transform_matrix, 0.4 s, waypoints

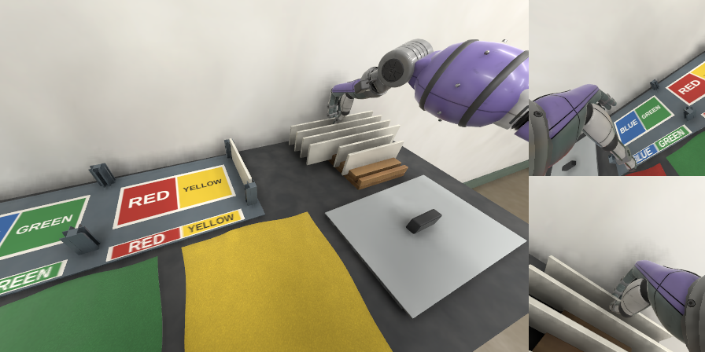R 664 -411 66, 17 0 -98, 98 2 17, 1, tips 15 38 124, 20 54 125, 4 54 125, -13 54 122. L 470 360 228, 0 0 -100, -100 0 0, 96, tips 15 12 123, 21 -106 124, 4 -106 125, -12 -107 122. Base. Head -20 41. Camera 212 -29 334, 71 -26 -66, -34 -94 0
right matrix: -0.020 0.985 0.173 0.664 1.000 0.020 0.003 -0.411 -0.001 0.173 -0.985 0.066; gripper: 0.001; thumb: 0.015 0.038 0.124; index: 0.020 0.054 0.125; middle: 0.004 0.054 0.125; ring: -0.013 0.054 0.122
left matrix: 0.000 -1.000 0.000 0.470 -1.000 0.000 0.000 0.360 0.000 0.000 -1.000 0.228; gripper: 0.096; thumb: 0.015 0.012 0.123; index: 0.021 -0.106 0.124; middle: 0.004 -0.106 0.125; ring: -0.012 -0.107 0.122
base: 0.000 0.000 0.000
head: -0.350 0.720

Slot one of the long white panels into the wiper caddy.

right matrix: -0.017 0.984 0.175 0.664 1.000 0.017 0.003 -0.412 0.000 0.175 -0.985 0.076; gripper: 0.000; thumb: 0.018 0.060 0.115; index: 0.020 0.043 0.121; middle: 0.004 0.049 0.122; ring: -0.013 0.050 0.120
